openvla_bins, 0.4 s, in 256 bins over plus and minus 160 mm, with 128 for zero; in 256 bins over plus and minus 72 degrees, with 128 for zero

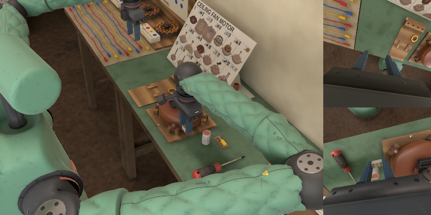R 81 63 1271, 0 76 65, -46 -57 68, 29. L -114 -298 1533, 0 77 64, 52 55 -65, 50. Camera 963, -1 -76 -65

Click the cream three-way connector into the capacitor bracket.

108 64 156 128 129 129 1 128 128 128 128 128 128 116
